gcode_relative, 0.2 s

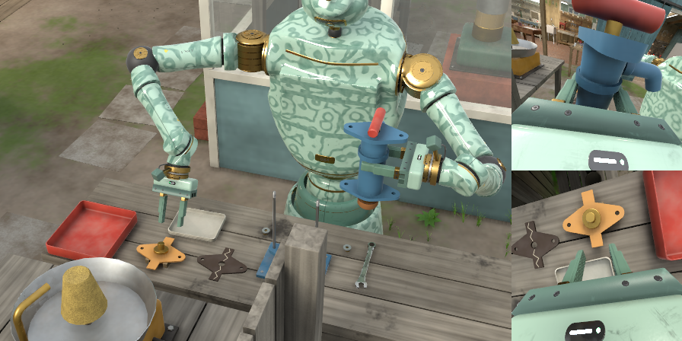R 529 -330 67, 49 1 -87, 2 -100 0, 44. L 531 189 395, 1 -100 0, -100 -1 2, 58. Base. Camera 1803 386 1316, -75 -28 -60, -33 94 -2

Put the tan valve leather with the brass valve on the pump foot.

T1 G91 G1 X9.3 Y0.3 Z-16.7
T2 G91 G1 X0.0 Y0.0 Z0.0 A0.0 B0.0 C0.0 S47.9
